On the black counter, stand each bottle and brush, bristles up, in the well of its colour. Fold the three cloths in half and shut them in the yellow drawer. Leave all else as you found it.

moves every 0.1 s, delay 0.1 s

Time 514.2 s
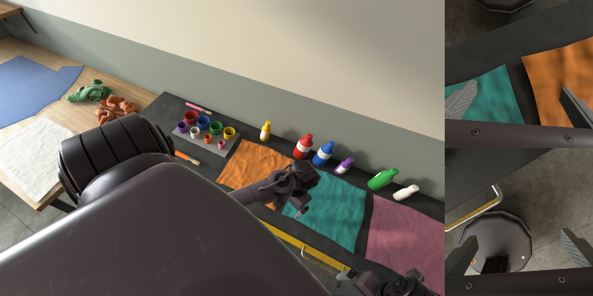C554 R599677245500600500559500419110e530622185 L557672314500600500441500581110e472622283 E554555

hold
hold
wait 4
Le503500496
hold
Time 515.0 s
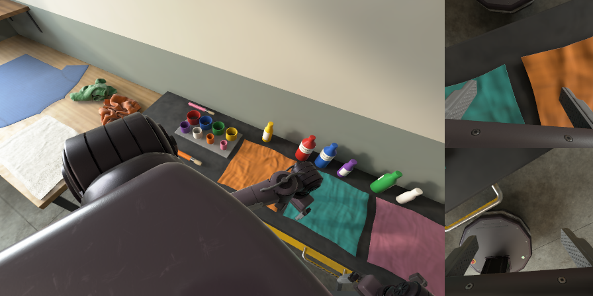C554 R599677244500600500558500419110e530622185 L558672314500600500442500581110e473622283 E554554

R500499500 L499497500e505500495
R502496500501500499500 L499488500
R504494500501501498500 L499480500
R502495499 L499485499
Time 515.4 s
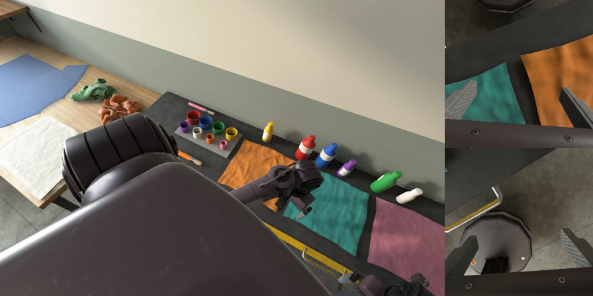C554 R600676244501600501558500419110e530622185 L558669314500600500442500581110e474622281 E554554

Le506499496
R500499500500500500495 L499499500
R504494500501500498500 L499489505500498500500
R509487500502501496492 L498476511500494499493e512499494
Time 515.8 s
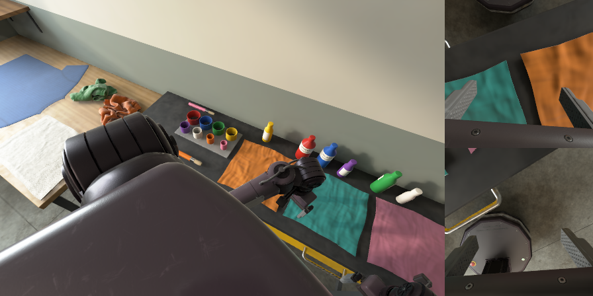C554 R601675244502600501557500418110e530622185 L558666314499600500442500581110e475622280 E554554

R511484499503502495500 L498475513500489498500
R512484499503502496493 L498484513500485498488
R512484500503502496500 L498489514499484498500
R512483501503502495497 L497491517499483497494
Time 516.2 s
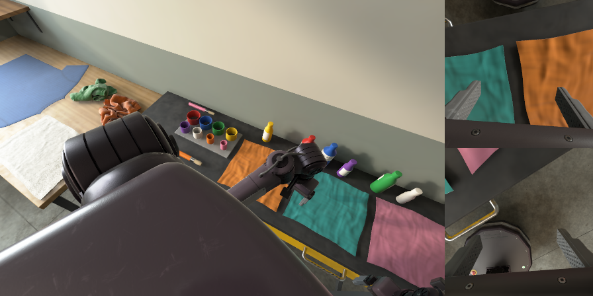C554 R605669244508600504556499417099e531622185 L557658319502600500430501572099e479621278 E554554

R512483500503501495500 L497491518500483497500
R512484499502501495497 L497490518500483497495
R511484500502502495500 L498490518500483498500
R512483500503502495496 L498491518500483498494
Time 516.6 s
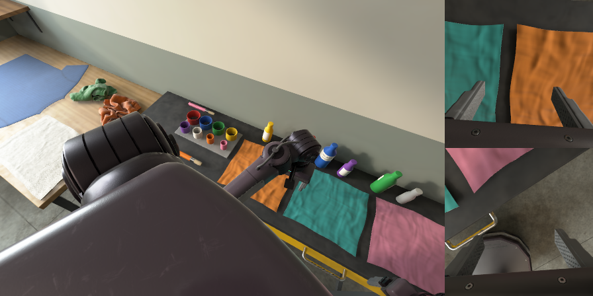C554 R612661244516598508553499415093e532622184 L557653328507600500413506548088e480621279 E554554

R512483499503502496500 L497491519500483497500
R512484499503502496497 L497491519500483497495
R512484500503501495500 L497491519500483498500
R512484500503501495497 L497491519500483498495
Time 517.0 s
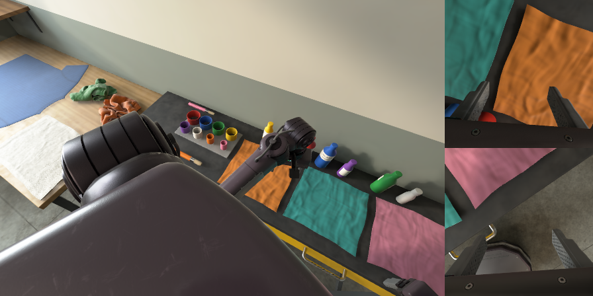C554 R617654244523597512551499414086e533622185 L556650336510599502403509524077e482621281 E554554

R512483499502502495500 L497490518500483497500
R512483499502502495497 L497490518500483497495
R511483499503502495500 L497491519499483497500
R511483499503502496497 L498491519499483497495
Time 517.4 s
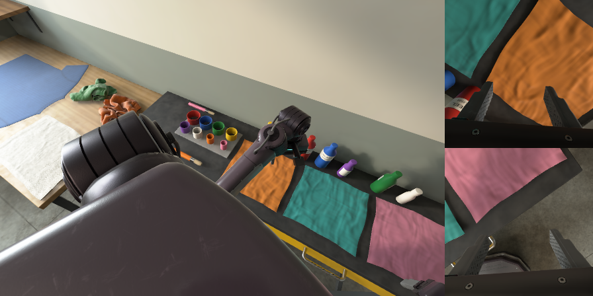C554 R623647244530594515548499413080e535622185 L555646345513599504401513498067e483621285 E554554

R512484500503502496500 L497491519500483498500
R512484500503502495497 L497490519500483498495
R512483499503501495500 L497490519500483497500
R512483498502501495497 L497491518500483497495
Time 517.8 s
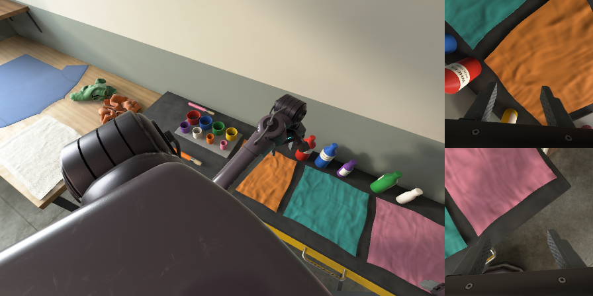C554 R628640244537591518546500411074e537622187 L554642353515599507405517472057e485620290 E554554

R512483499502502495500 L497490518500482497500
R512483499503502495500 L497490519500483498500
R509486499503501496500 L498492516500487498500
R506490500502501498500 L498495511500490498500
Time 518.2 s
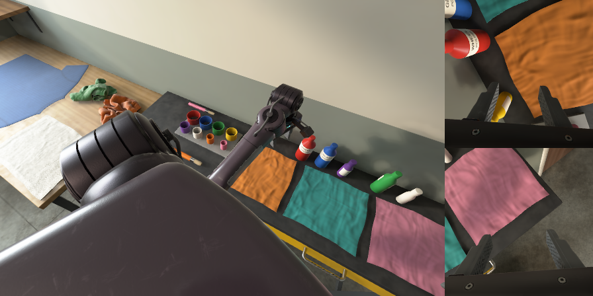C554 R633634244543588521544500410071e539622188 L553638361517598511415520451052e486619295 E554554

R503494500 L498497505500494499500
R500498499500500499500 L499498501500498500497
hold
hold
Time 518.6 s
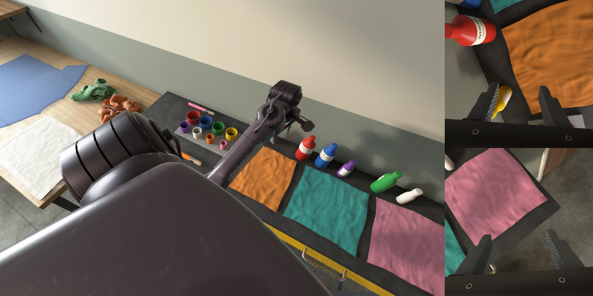C554 R635631243545587522543500410071e540622189 L553637364517598512421521443052e486619297 E554554

hold
hold
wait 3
R499499499 L498499498
R499498498
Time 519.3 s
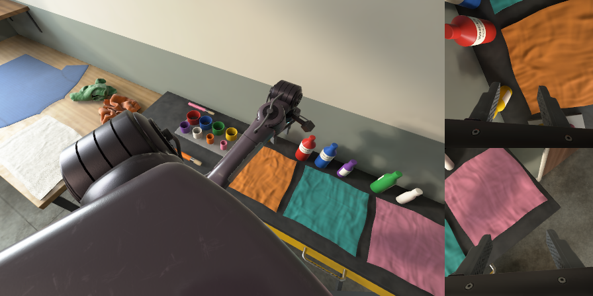C554 R635631244545587522543500410071e540622189 L553637364517598512421521443049e486619297 E554554

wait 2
R499500500
hold
B500504504
B501514512
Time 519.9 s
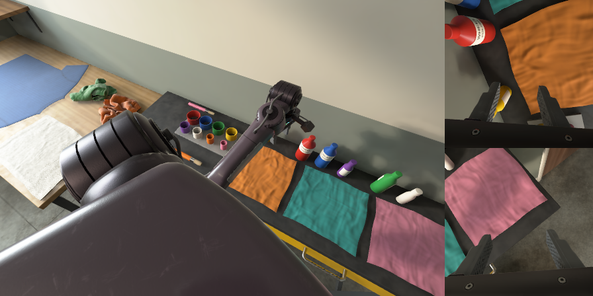C554 R635631243545587522543500410071e540622189 L553637364517598512421521443049e486619297 E554554

B501525523
B501536533
B501545541
L497500502 B502552546
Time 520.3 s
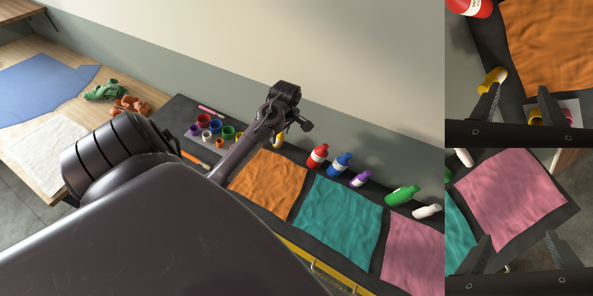C554 R634631245545587522543501410071e539622190 L552637365517598512421521443049e484619299 E554554

B501556551
B501558553
B501559554
B501557552
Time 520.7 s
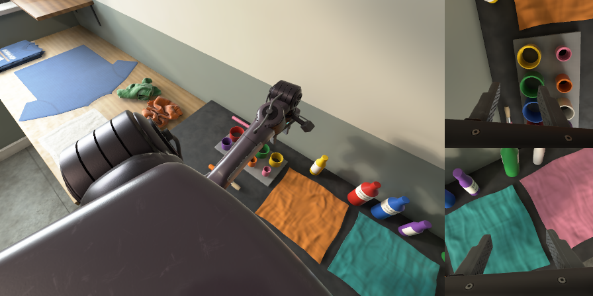C554 R635631243545587522543500410071e539622188 L552637363517598512421521443049e485619297 E554554

B500553548
B501546542
B501538535
B501528527
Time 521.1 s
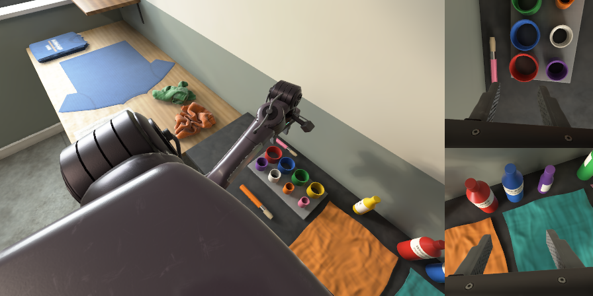C554 R635631243545587521543499410071e541622187 L553637363517598512421521443049e486619295 E554554

B501518517
hold
hold
hold
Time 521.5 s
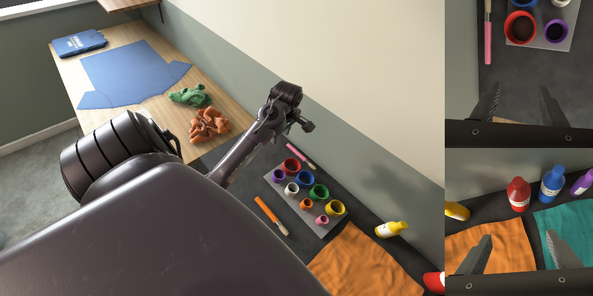C554 R636631242545587521543499410071e541622187 L553637362517598512421521443049e487619295 E554554

hold
hold
hold
hold
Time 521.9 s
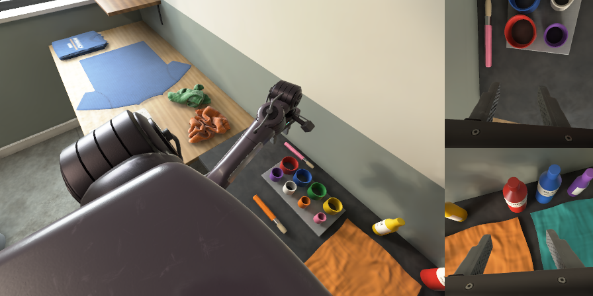C554 R635631244545587522543500410071e540622189 L553637364517598512421521443049e485619298 E554554

hold
hold
hold
E498500
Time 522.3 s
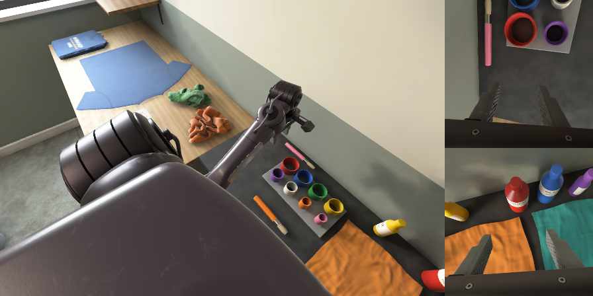C554 R635631243545587522543500410071e540622188 L553637364517598512421521443049e486619297 E554554

E483500
E455502
E421504
E391506
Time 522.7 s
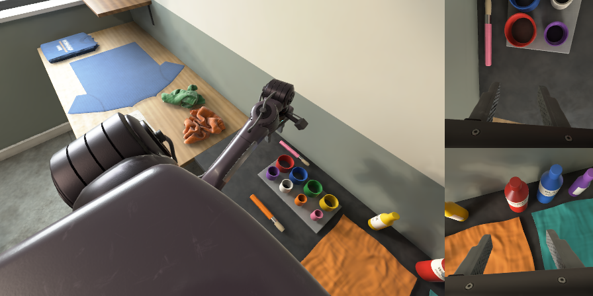C554 R635631248544587523547500412071e542622190 L548637365517598513423521440049e483619296 E552555

E371507
E365507
E375507
E399505
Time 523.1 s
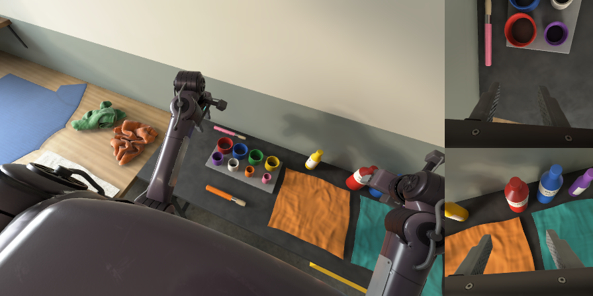C556 R608630316526587543586500448071e559621218 L473636372508598519465521409049e454619279 E521556

E434504
hold
hold
hold
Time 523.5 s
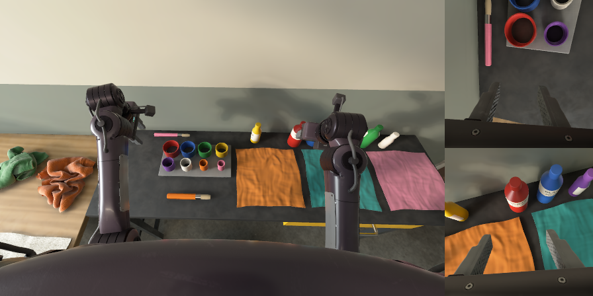C557 R573630349509587549598500481071e561621240 L428636354501598521499521402049e441618261 E501557

hold
hold
hold
R501500503500500500497 L502505506499500500507
R502502508500499500500 L504512515497500500518
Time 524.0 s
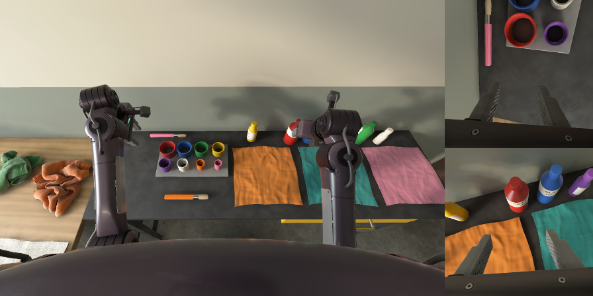C557 R571630350509587549598500483071e561621241 L426636353500598521500521402049e441618260 E500557

R503504514500498500500 L506521524495500500500
R503505517500498500500 L507526530494500500529
R503504518500498500500 L508529531493500500500
R504504518500498500487 L507529528493500500500
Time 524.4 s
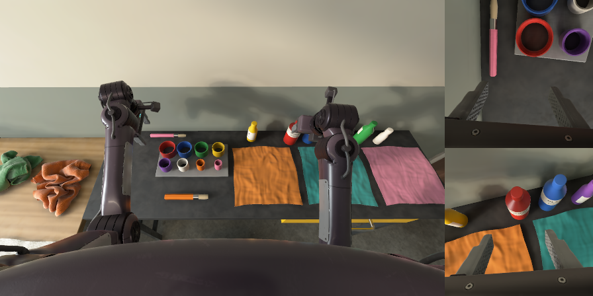C557 R573632357507587549599500485068e559621246 L429646365500599512500512401080e440615269 E500557

R504504517501498500500 L506525520
R504504517501498500496 L504521512
R504504517500498500500 L502520506
R503503517500498500500 L501520503
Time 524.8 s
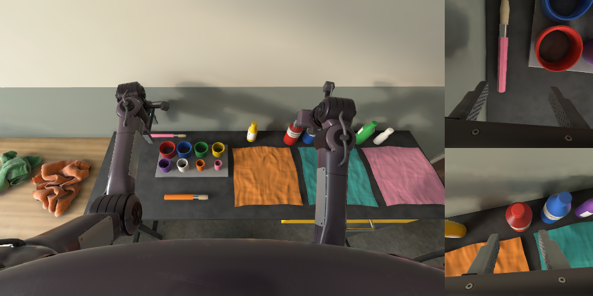C557 R574634365506587550599500488051e558620252 L431658373500600507500507400080e441610278 E500557

R503503513500498500500 L501516502500500500500
R502502509 L501511502
R501500504 L500505500
L500501498
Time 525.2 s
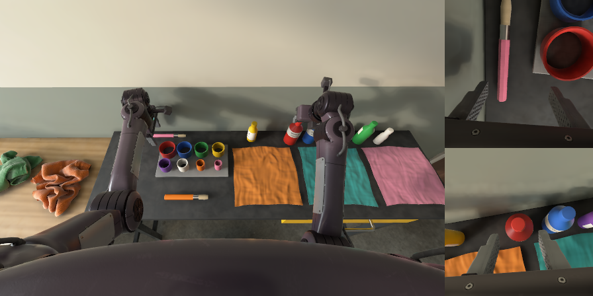C557 R576636370505587549600500491051e557618258 L431664374500600507500507400080e442609280 E500557

hold
hold
L500504500
L500509501
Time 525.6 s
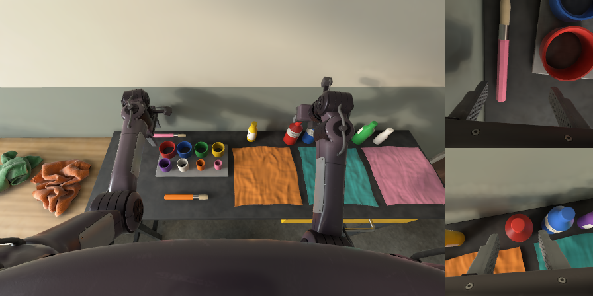C557 R576636370505587550600500491051e557618259 L431665374500600507500507400080e442609280 E500557

L500513502
L500515502
L500515501
L500513499
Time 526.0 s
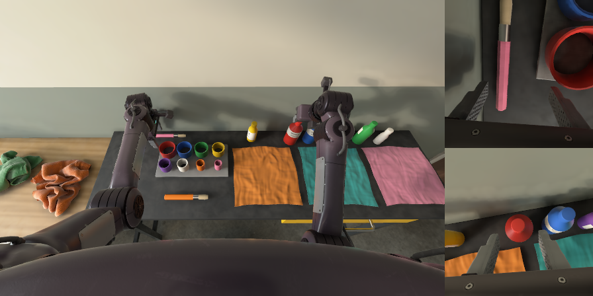C557 R576636370505587550600500491051e557618259 L431671375500600507500507400080e442608281 E500557

L500510498
L500506499
L500502499
hold
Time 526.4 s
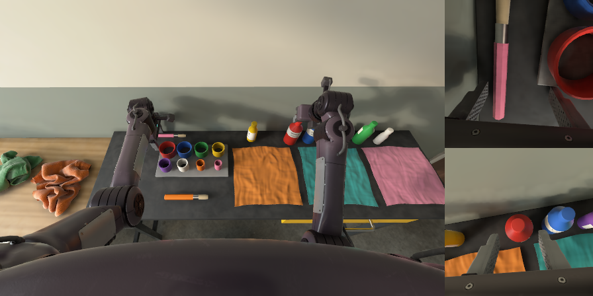C557 R576636370505587550600500491051e557618259 L431675375500600507500507400080e442607282 E500557

L500499498500500500494
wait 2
L500499499
hold
L500499499500500500494
hold
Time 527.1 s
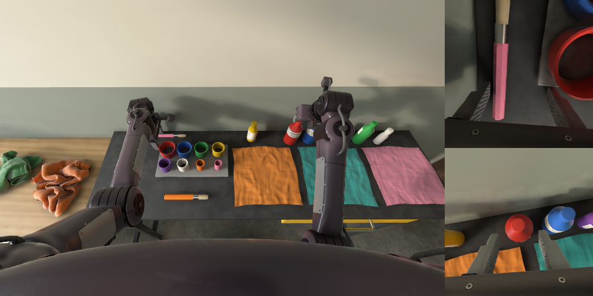C557 R576636370505587550600500491051e557618259 L431675375500600507500507400074e442607282 E500557

hold
L500499499501500500494
hold
L500499498500500500494
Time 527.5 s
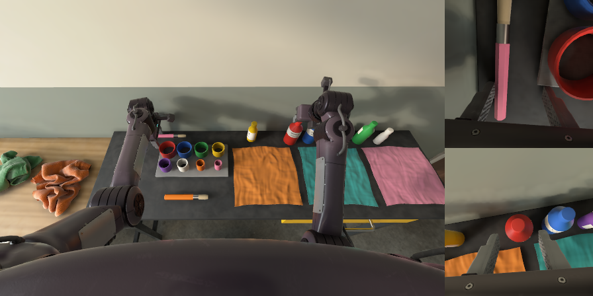C557 R576636370505587550600500491051e557618259 L431675375500600507500507400062e442607282 E500557

hold
L500499499500500500494
hold
L500500498499500500494
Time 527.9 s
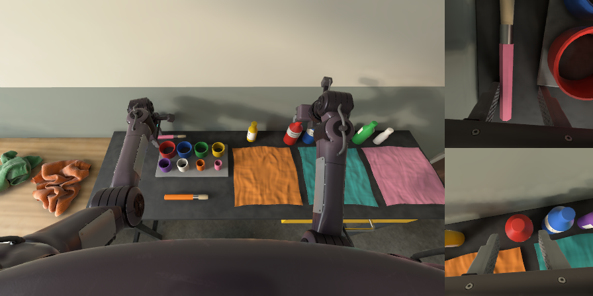C557 R576636370505587550600500491051e557618259 L431675375500600507500507400051e442607282 E500557

hold
L500500499498500500494
L500500499
L500500499499500500494
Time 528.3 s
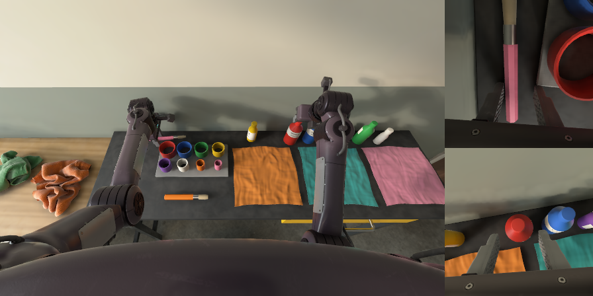C557 R576636370505587550600500491051e557618259 L431676375500600505500505400038e442607283 E500557

hold
L500499498499500500496
hold
L500498499
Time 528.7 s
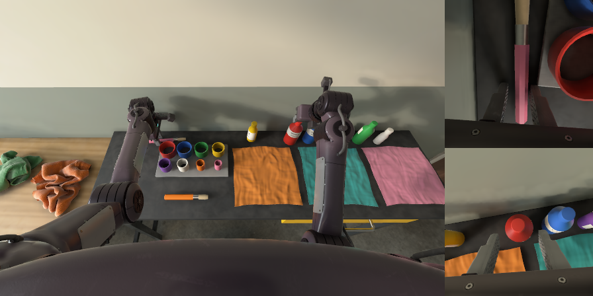C557 R576636370505587550600500491051e557618259 L431676375500600503500503400028e442606284 E500557

hold
hold
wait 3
L500499499500500504500
L500499499500500507497
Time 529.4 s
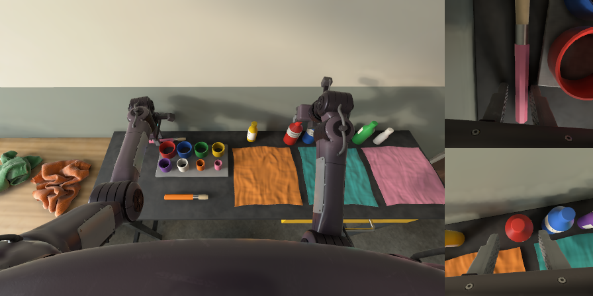C557 R576636370505587550600500491051e557618259 L431676375500600503500503400028e442606284 E500557

L499498498499500511500
L499498498499500514500
L499498499499500516500
L499498499498500515500
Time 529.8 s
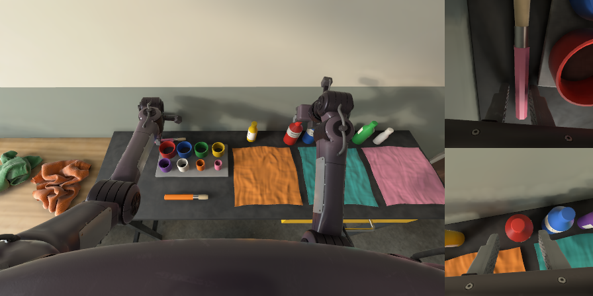C557 R576636370505587550600500491051e557618259 L431676375481598502499502400025e440605285 E500557

L499498499499500512500
L499498499500499508500
L500499498500499504500
hold
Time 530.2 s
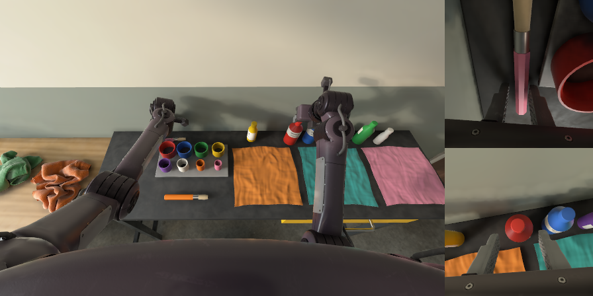C557 R576636370505587549600500491051e557618259 L431675375467594500500500400025e439603287 E500557

hold
L500498499500501500494
hold
hold
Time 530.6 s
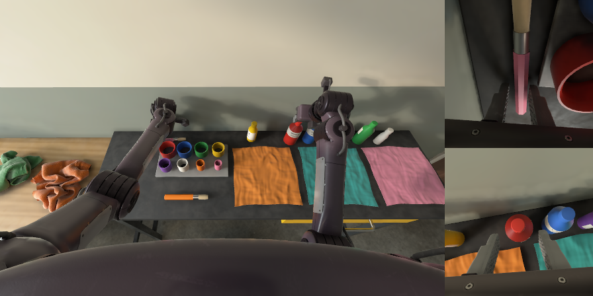C557 R576636370505587550600500491051e557618259 L431675375465594500500500400025e440603288 E500557

L500499498500500500494
L500499498500500500494
L499499498500500500494
hold
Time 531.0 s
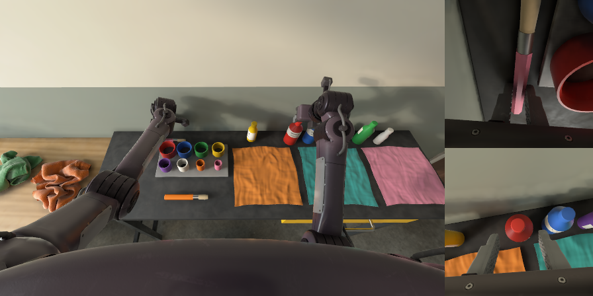C557 R576636370505587550600500491051e557618259 L431675375465594500499500400015e440603288 E500557

L500499499500500499494
L500499499
hold
hold
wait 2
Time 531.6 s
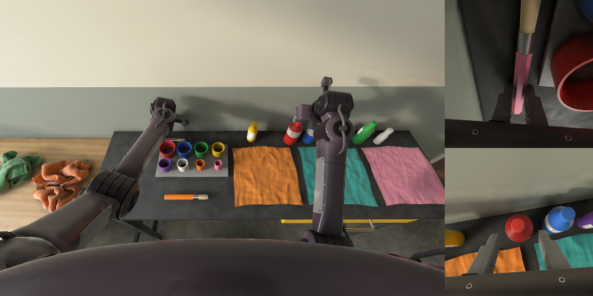C557 R576636370505587550600500491051e557618259 L431675375466594500499500400015e440603288 E500557

L500500498
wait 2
L500494498
L500487498
L499478499
L499472498
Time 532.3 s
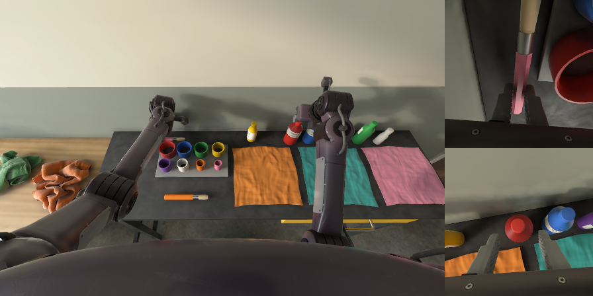C557 R576636370505587549600500491051e557618259 L431672375466594500499500400015e439603287 E500557

L499470498
L500472499
L500477499
L500483499
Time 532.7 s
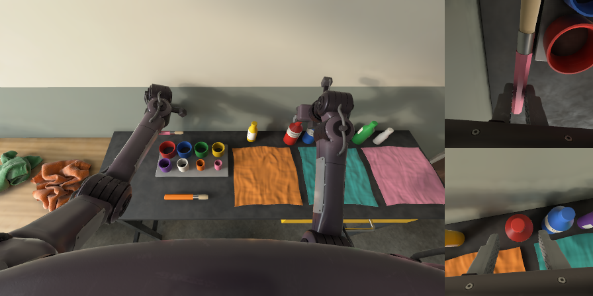C557 R576636370505587550600500491051e557618259 L431659375466594500499500400015e435604286 E500557

L500492498
hold
L499499498
hold
L500499499
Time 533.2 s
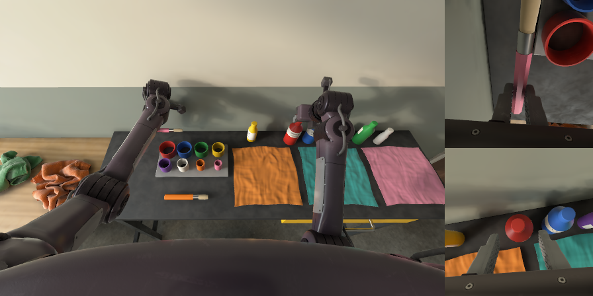C557 R576636370505587550600500491051e557618259 L431657375466594500499500400015e434603286 E500557

hold
R500500499501500500497 L499499499501502500500
R500501500501500500497 L497498497501505500500
R500503500 L495497495502510500500
R500504501 L493497495502515499500
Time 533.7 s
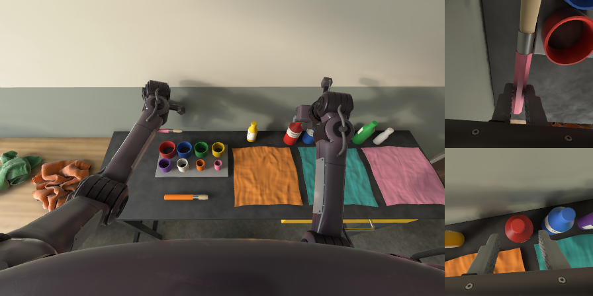C557 R576636371505586550600500491048e557618258 L430656375466594502496500400015e433604285 E500557

R500504502 L492498494502518499500
R500504502 L491497494503518499500
R500505502500500500497 L492497494503518498500
R500505502 L493497494503518498500
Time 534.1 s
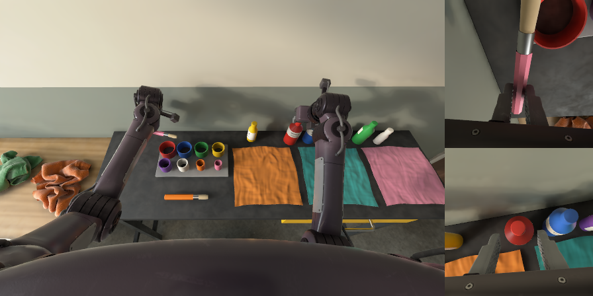C557 R576638372505586550600500491048e557618259 L427656373469594514471504404015e429609276 E500557

R501504502 L493497494503517499500
R501505502 L493497494502518499500
R500505502 L493497494502518500500
R500505502 L493497493503517501500
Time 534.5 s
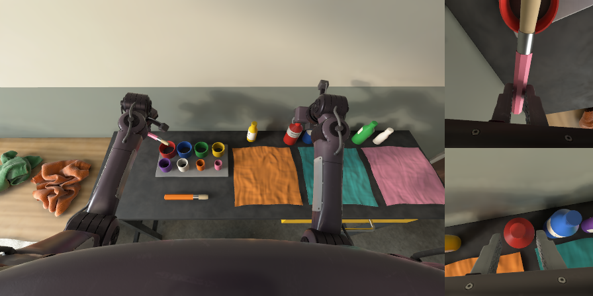C557 R576641373505586550600500491045e558618260 L424654371477594525446509416015e429614267 E500557

R500505502500500500496 L493496494504517502500
R501505502 L493496494504518503500
R501504502500500500495 L494497494504518504500e500504486
R501505502 L494497495504517503500e501504488
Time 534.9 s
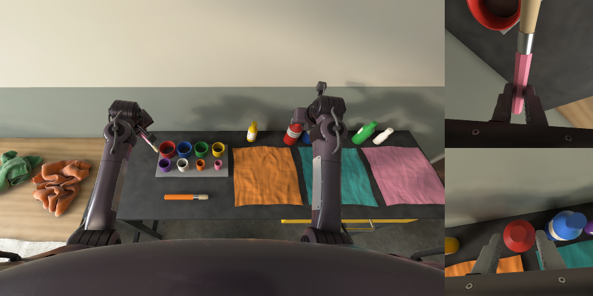C557 R576643375505587550600500491045e558618260 L420653369482592535425511434015e431617260 E500557

R500504501 L493497495504517503500e505503489
R500502501 L493497494504517503500e507503490
R500501500500500500494 L494496494505517503500
L494496494505518503500
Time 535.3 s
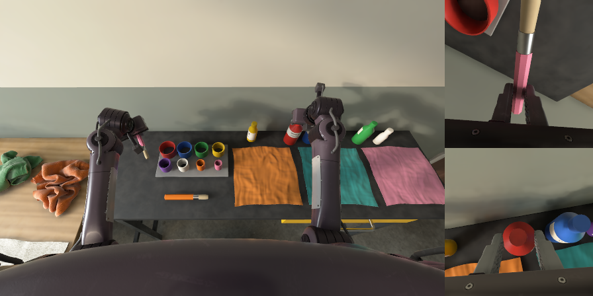C557 R576645376505587550600500491040e558618261 L418652367488589545410510457015e433619254 E500557

R500499499500500500494 L494496494504517505500
L494497495504516506500
R500500499500500500494 L494497495505516507500
L494496495506516507500
